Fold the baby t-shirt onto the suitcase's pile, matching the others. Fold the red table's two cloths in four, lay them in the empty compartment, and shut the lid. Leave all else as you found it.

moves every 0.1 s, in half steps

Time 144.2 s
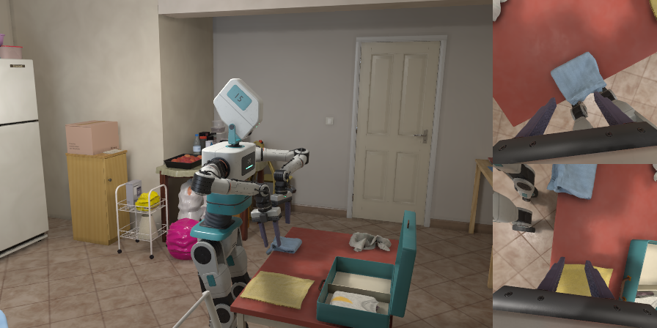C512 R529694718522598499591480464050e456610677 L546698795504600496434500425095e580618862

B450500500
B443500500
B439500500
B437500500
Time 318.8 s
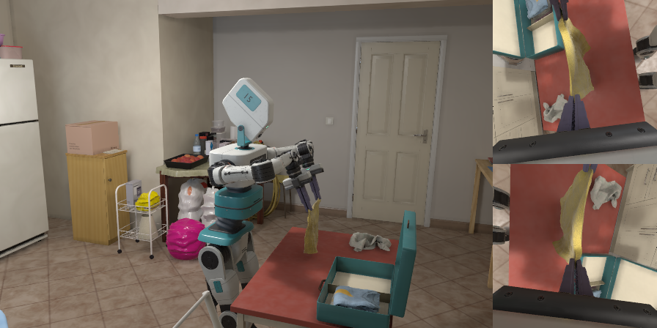C512 R575659737537592485586460468004e517598679 L594660786527591467413537533002e589609881

hold
hold
hold
R476506510506500506500 L478502514503498505500
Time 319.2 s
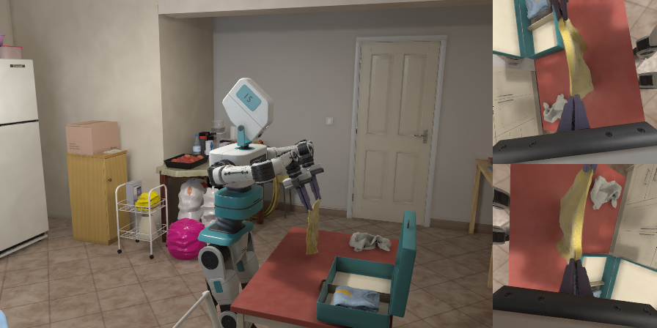C512 R575659737537592485586460468004e517598679 L594660786527591467413537533002e589609881

R450510519513500513500 L453506526507496512500
R441510519514498515500 L444506532510498513500
R444512520512498516500 L448506530510498513500
R452518517509500515500 L458512523508498514500
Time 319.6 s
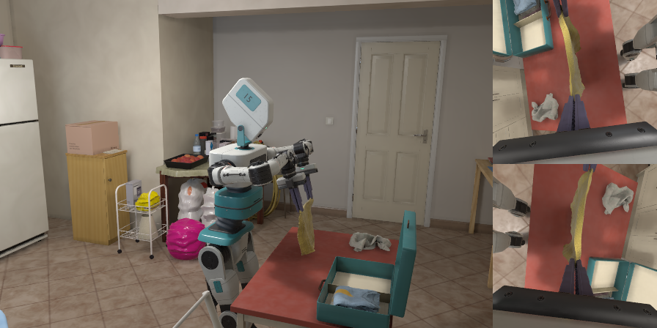C512 R563661741528596495590472466004e514600676 L583661792519594473410528534002e589609882

R463520513507500515500 L465518516507500512500
R469520510504500514500 L468522513505500511500
R470522509503500512500e503506501 L470522512505500511500
R486526504e502508499 L486526508
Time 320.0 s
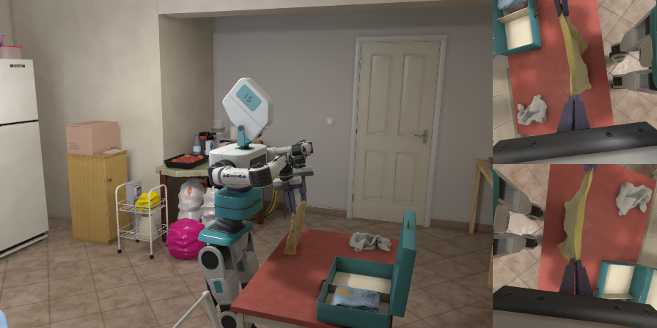C512 R556665744519598499592482465004e514603676 L575665795511597477408519534002e589610882

R503528498500500504500e502510499 L503530501502500503500
R510530494 L511532495502500503500
R514532492501500502500 L516532495
R528536488502500503500 L527534491502500503500
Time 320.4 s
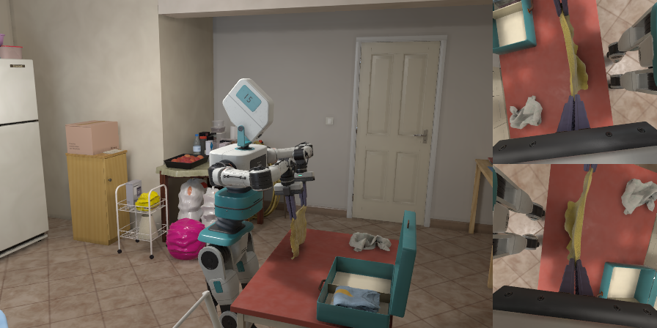C512 R557672744517599500592484465004e515606675 L577672795509597478408516535002e589614882

R542538484500500504500 L543538486
R549540480500500504500 L551540483502500503500
R550540479500500504500 L552540482500500504500
R556542477 L556542480500500504500
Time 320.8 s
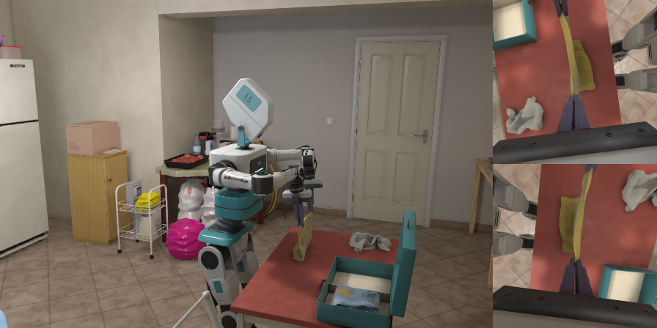C512 R567680740513599501593488465004e517611676 L586680791505598479407512535002e590618880

R562544474500500504500 L564544478502500503500
R565544472 L568544477502500503500e511512472
R566542474501502502500 L566544478
R558536476501502502500 L559538481501498502500
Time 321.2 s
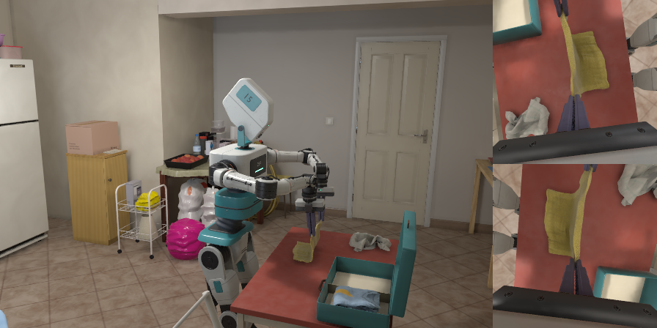C512 R581690735510599502593491464004e521617680 L600689786502598480407509535002e592621874

R550532479499500503500 L551532483
R546528479 L546528484
R544526480500500500500 L547526485500500500500
R539522483500500500500e515506517 L542522488
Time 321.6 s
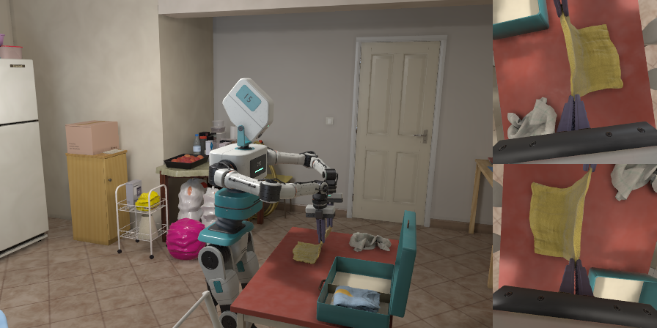C512 R591696731509600503593493464004e525621684 L610696782500598481407507535002e594624868

R535516484 L535516488
R533510485 L533512489502500499500
R529510487 L530512491
R520506490 L518508496
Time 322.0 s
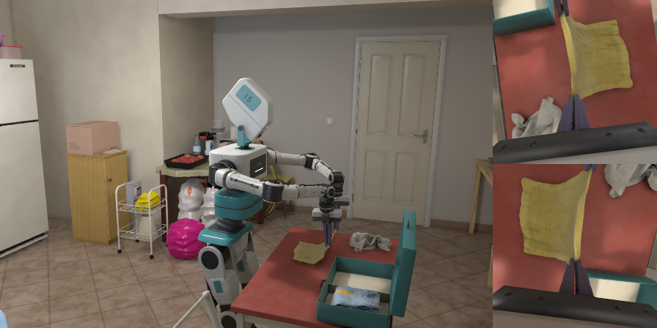C512 R597699729508600503593493464004e528622688 L617699779500598481407507535002e595626864

hold
hold
L501500502
hold
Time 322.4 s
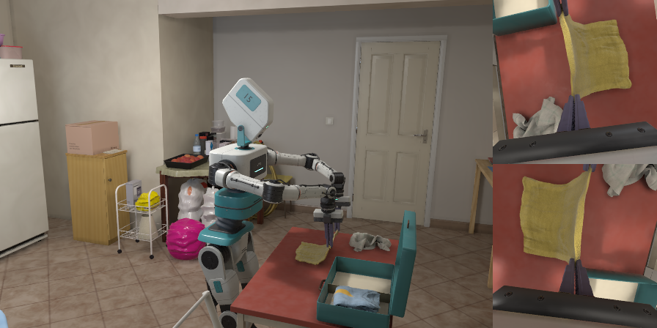C512 R598699728509600503593493464004e528622688 L618699779501598481407507535002e595626863

R494502501 L495500503500500500500
R469506510497500495500 L464500517499500494500
R440512518493500488500 L432502530496500486500e485494556
R437512520493500488500 L427504530496502486500e484494554
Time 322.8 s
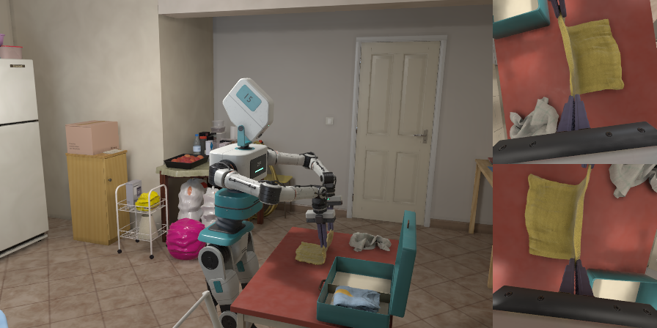C512 R590701731516599500592485465004e525622684 L608699783508597479408515535002e593626870

R448514515495500489500 L440508525497502490500
R456516513497500490500 L450514521497500490500
R456516513495500491500 L450514521497500490500
R456520513494502490500e490502492 L451518520495500489500
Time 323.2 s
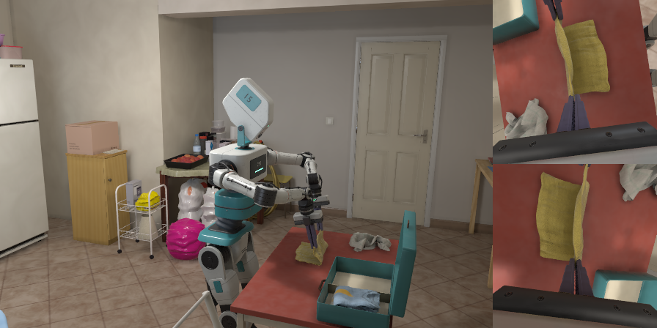C512 R582703734522597498591478466004e520623679 L598701787514596476409522535002e590627878

R458524512494502490500e491506494 L456526520497498488500
R461526510494500490500 L459528521497498488500
R461526510494500487500 L458528519497500488500
R466526509494502487500 L462530518497500488500
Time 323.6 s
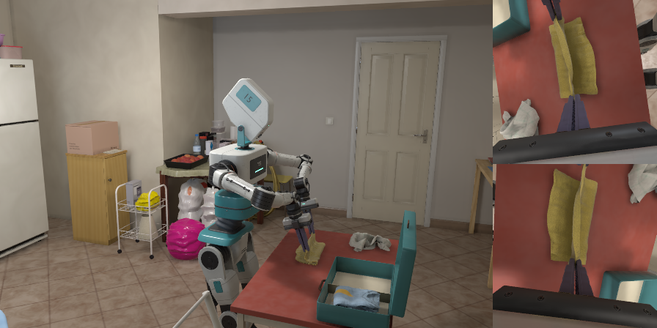C512 R573709738531595494589469467004e517626677 L588707791523594473411531534002e588631882

R469528507494502490500 L470528516497500488500
R474528507494500490500 L473530514495500489500
R475526506494500490500 L475530513497500490500
R480524503495502491500 L481526511498500489500
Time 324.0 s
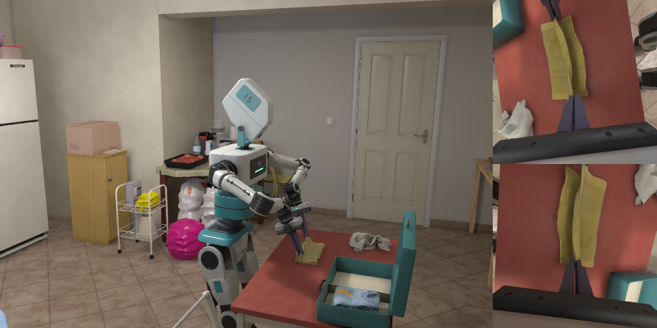C512 R567715740540591491586460468004e516632678 L581714793531590469415540533002e585637883

R487520501496502493500 L486524508499500491500
R488520500496500493500 L490522506499498494500
R488518500496500493500 L493520507499498494500
L496512505
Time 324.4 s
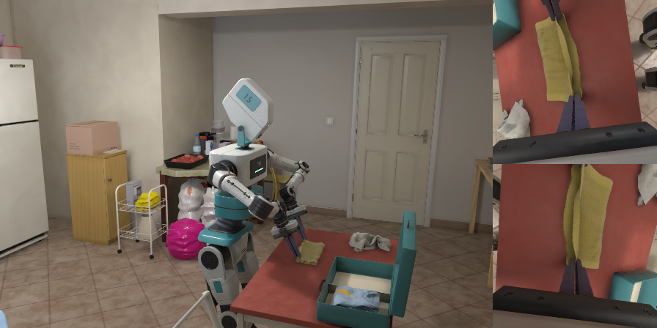C512 R564718741544589490584455468004e515636679 L579718794535588468416545531002e583642883

R498504497497502499500
hold
hold
L500500500500500500500
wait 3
R498500497498500501510 L502502503502500499510
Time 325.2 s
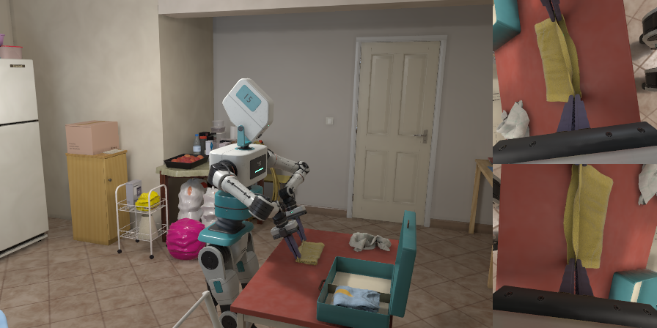C512 R564719741544589489584455468004e516637679 L578718794535588467416545531002e583642883

R498500497497500499514 L503502505502500496516
R498500497
R496500500500502500507 L501500502502502499517
R490500503501502502500 L497496502501502502500
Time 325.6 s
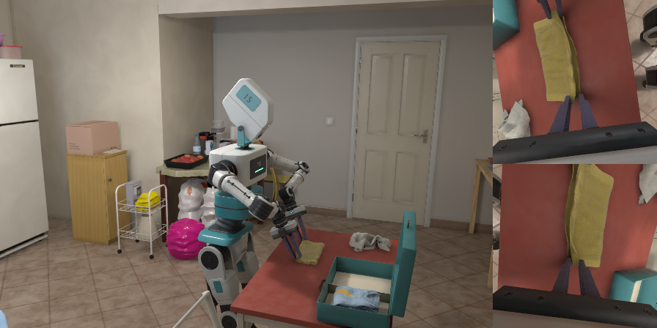C512 R563719741544589488583455468019e516637679 L578719795535588468417545533019e583642883

R485498507500500504500 L492492502502500503500
R482498509 L490488503502500503500
R484498508502500503503 L490488503500500504500
R483498506503500505500 L492488502500500504500
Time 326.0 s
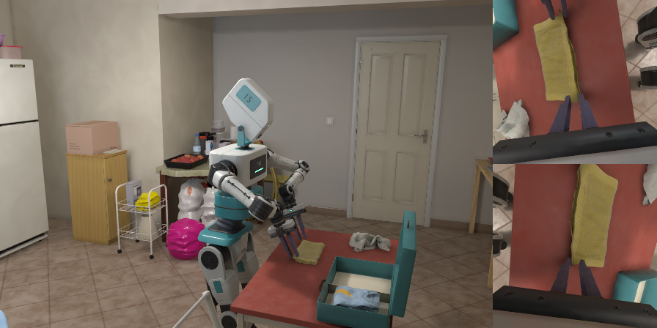C512 R559718742541590489585458468022e515637679 L576716796533589469416542533019e583641884

R483494506501500506504 L492488502503500505506
R483486506502500508500 L495484503504500507500
R485476507503500510504 L497480502505500511510
R485470507505500511500 L498480501504500514500
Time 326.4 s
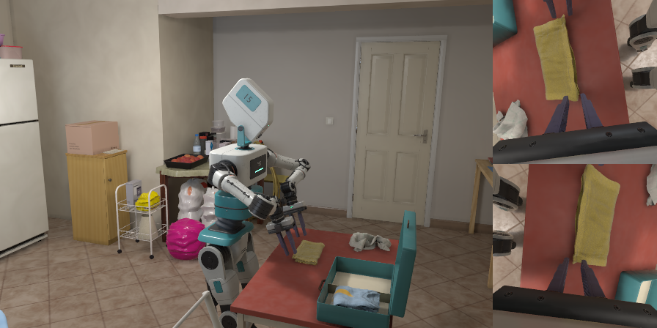C512 R556714744535593491587464467030e515635678 L575712796527592472413536534029e584638884

R487470506506502513505 L500478500503498512504
R497476507508512509500 L508478505498498513500
R510480508508524502505 L516480511493500511504
R516482511509530499500 L523480514490498511500
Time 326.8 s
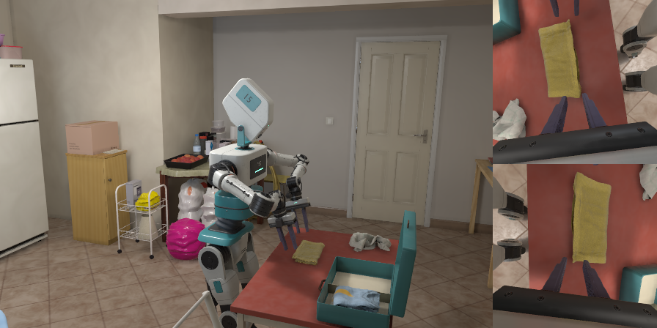C512 R555710745530595493585470457040e516633678 L577708797519594470410529533037e583632889

R516482511510530501505 L521480515490498511504
R516482511510530501500e513496511 L523480514490498511500
R518482510509530499505 L523480514490498511504
R516482511509530499500 L521480515490498511500
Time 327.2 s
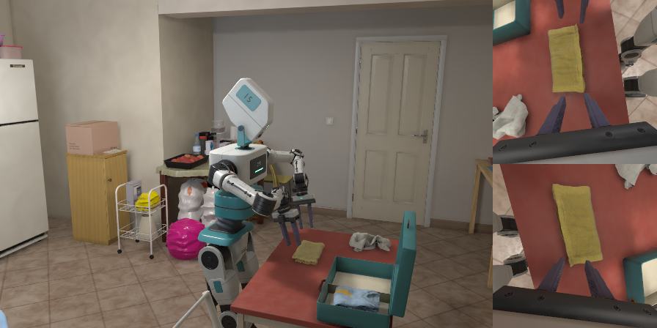C512 R560705748528596494571475434050e519633680 L582703801511592463407523529046e577626899

R516482511509530499505 L521478515490498511503
R516482511509528499500 L523478514490498511500
R516482511510528501505 L522480513491498512504
R515482509510530501500 L522480513491498512500
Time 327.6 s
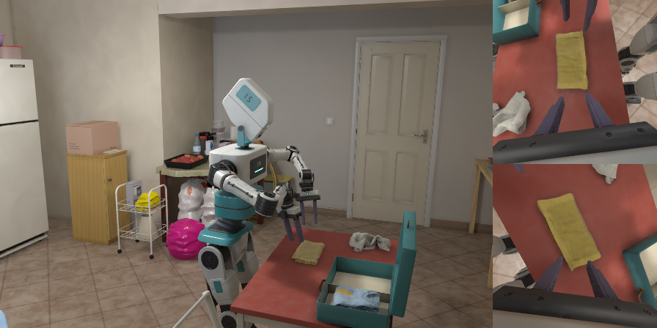C512 R563701750527596494554480418060e521634683 L587698804503590456405516526053e571622905

R515482509509530499505 L523478514490498511504
R516482511509530499500 L521478515490498511500
R516482511511530498505 L523478514490498511503
R516482511511528498500 L523480514490498511500
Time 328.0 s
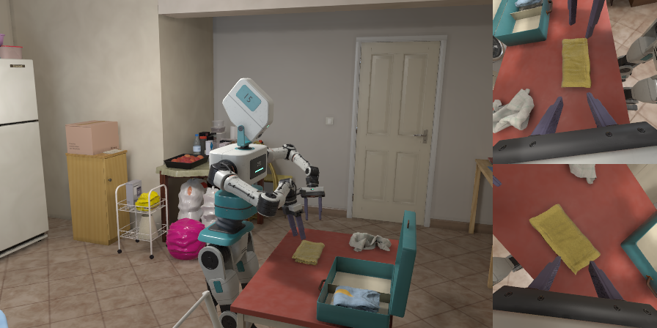C512 R566697753526596496533487407070e523635685 L592693807497586449403510524060e566620909

R515484509509526499500 L520480514490498511500
R509490506505516501500 L512488509
R504496502
hold
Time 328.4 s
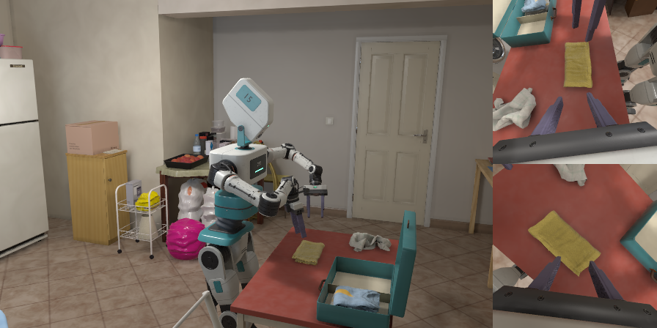C512 R568695754525597496524490403070e524635686 L594691809494584447403507523060e565619910

hold
hold
hold
R507514507502514503503
R516528514503526510504
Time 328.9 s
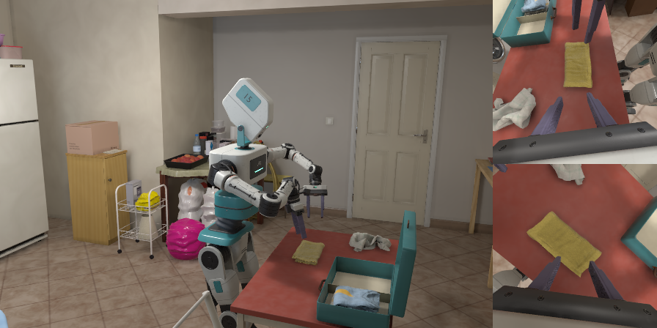C512 R569697755523597496517492402070e525636687 L594691809494584447403508523060e565619910

R519534519506530513500 L500500500
R519532519506530513506e519516531
R518530517506530513500e518512529
R518530517506530510500
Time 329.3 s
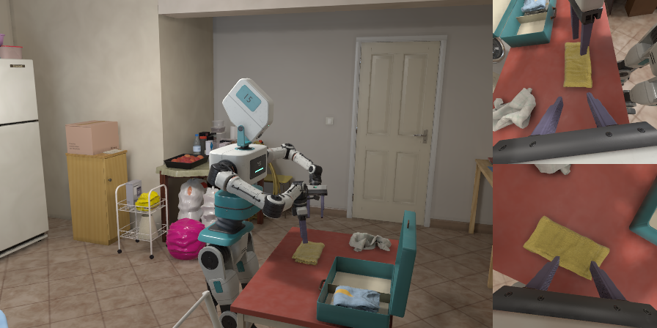C512 R573704759512599496495496400076e529640695 L594691809494584447403508523060e565619910

R519530519506530510500
R519530519506530513504
R519530519505528511500
R518530517505526509500
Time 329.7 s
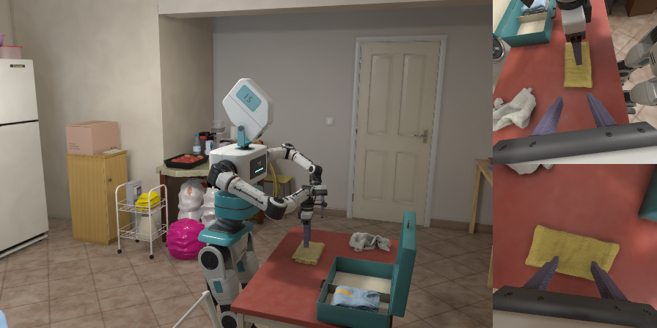C512 R577711763502600498473499404080e532644702 L594691809494584447403508523060e565619910

R509530511503516505500
R502526503501506502500
R500526500
R502526499
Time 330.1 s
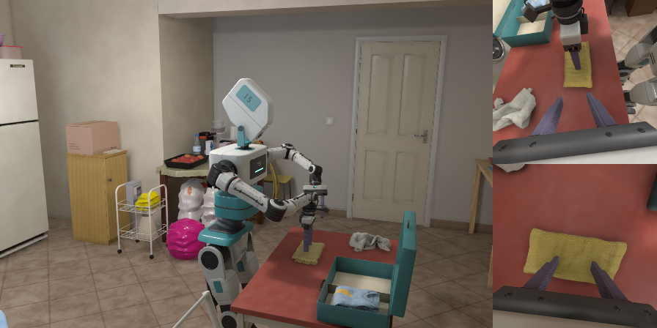C512 R578717764500600499468499405080e532647705 L594691809494584447403508523060e565619910

R500526500
R500524500
R500514500
hold
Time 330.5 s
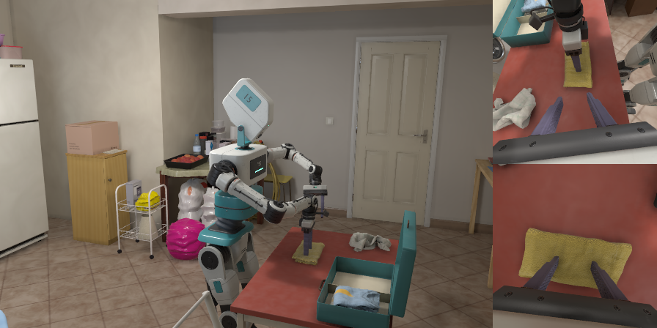C512 R578721764500600499468499405080e531650706 L594691809494584447403508523060e565619910

hold
hold
R500504500
R500508500
R500510500
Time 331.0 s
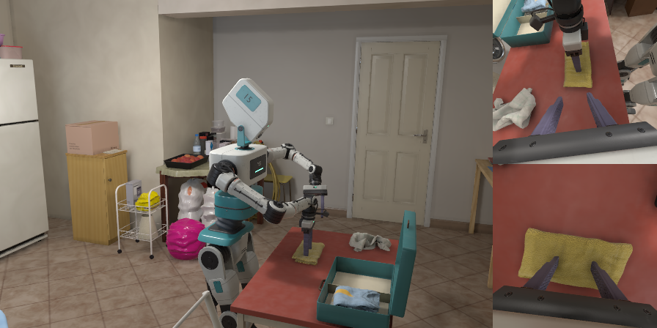C512 R578722764500600499468499405080e531650706 L594691809494584447403508523060e565619910

R500510500
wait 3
R500508500500500500493
hold
hold
